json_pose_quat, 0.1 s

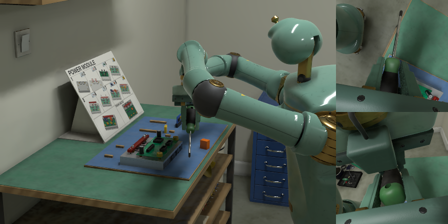R 471 -62 199, 4 88 -47, 100 -4 -1, 33. L 472 -24 185, 1 19 -98, 100 -4 0, 28. Camera 491 1568 702, 3 -96 -29, -100 -3 1
{"right": {"position": [0.471, -0.062, 0.199], "rotation": [0.357, -0.622, -0.592, -0.369], "gripper": 0.033}, "left": {"position": [0.472, -0.024, 0.185], "rotation": [0.067, -0.718, -0.689, -0.070], "gripper": 0.028}}

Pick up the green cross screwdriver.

{"right": {"position": [0.472, -0.062, 0.200], "rotation": [0.355, -0.622, -0.591, -0.370], "gripper": 0.020}, "left": {"position": [0.471, -0.024, 0.185], "gripper": 0.048}}
